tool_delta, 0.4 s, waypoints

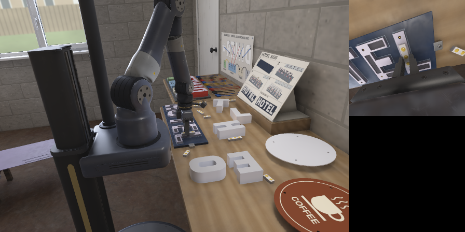R 23 502 1008, 0 100 0, 14 0 -99, 15. Base. Camera 540, -3 38 92, 100 7 0

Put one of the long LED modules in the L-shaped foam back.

R500500504500500500493 B500500500
